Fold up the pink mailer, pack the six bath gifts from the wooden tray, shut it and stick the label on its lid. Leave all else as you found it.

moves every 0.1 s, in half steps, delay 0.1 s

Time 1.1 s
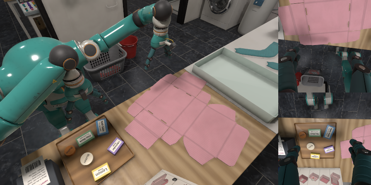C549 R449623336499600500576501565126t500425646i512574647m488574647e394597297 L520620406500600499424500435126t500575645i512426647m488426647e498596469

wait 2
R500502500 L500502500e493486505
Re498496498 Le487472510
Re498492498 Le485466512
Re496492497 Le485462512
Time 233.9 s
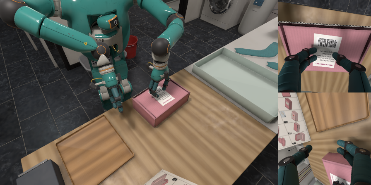C549 R475634347525579444468562572066t500458646i512541647m488541647e394555388 L521645380507599492576500565040t500529645i512472647m488472647e544597454

L486528516
L491532509
L497526506
L497522506
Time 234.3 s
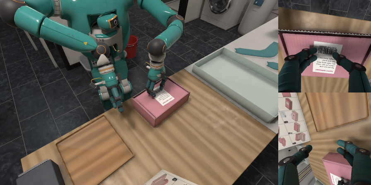C549 R475634347525579443468562572066t500458646i512541647m488541647e394554388 L518648382507599491576501565040t500529645i512473646m488472647e545599456

L499506506
L499484504
L500456502
L502432502
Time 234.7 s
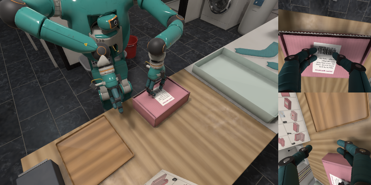C549 R475635347525579444468562572066t500458646i512541647m488541647e394555387 L518645383507599492576500565040t500529645i512472647m488472647e545599456

L511434511
L525442521e524464513
L545450539e545454535
L561456555e558458555
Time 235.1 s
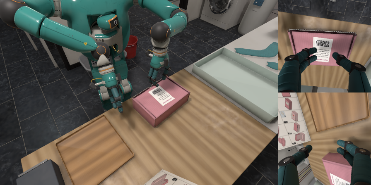C549 R475635347525579444468562572066t500458646i512541647m488541647e394555388 L522631387507599492576500565040t500529645i512472647m488472647e548592457

L582464574
L596470586
L596478586
L591488581
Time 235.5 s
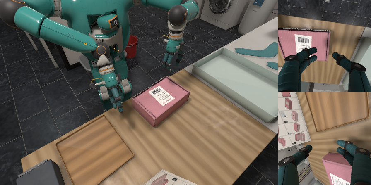C549 R475635347525579444468562572066t500458646i512541647m488541647e394555388 L541623403507599491576500565040t500529645i512472647m488472647e562585473

L571496563
L552498546
L527500525
hold
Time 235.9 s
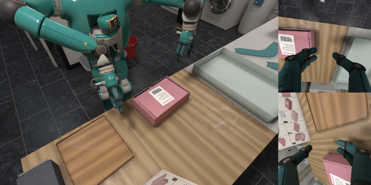C549 R475635347525579444468562572066t500458646i512541647m488541647e394555388 L554622416507599492576500565040t500529645i512472647m488472647e570582491

hold
hold
hold
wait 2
R500498500 L502498498
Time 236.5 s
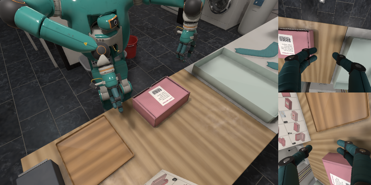C549 R475635347525579444468562572066t500458646i512541647m488541647e394555388 L555622416507599492576500565040t500529645i512472647m488472647e570582492

hold
L500500500
hold
hold
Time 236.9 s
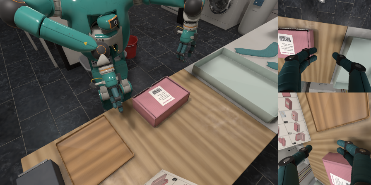C549 R475634347525579444468562572066t500458646i512541647m488541647e394554388 L556622416507599492576500565040t500529645i512472647m488472647e570582491

hold
hold
hold
hold
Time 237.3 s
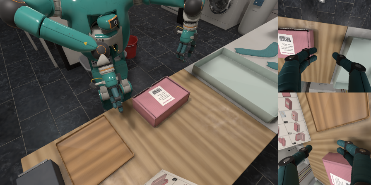C549 R475634347525579444468562572066t500458646i512541647m488541647e394554388 L556622416507599492576500565040t500529645i512472647m488472647e570582491

hold
hold
hold
hold
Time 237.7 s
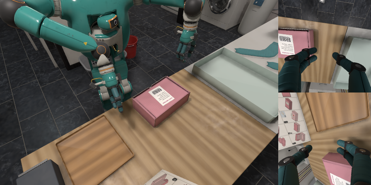C549 R475634347525579444468562572066t500458646i512541647m488541647e394554388 L556622416507599492576500565040t500529645i512472647m488472647e570582491

done
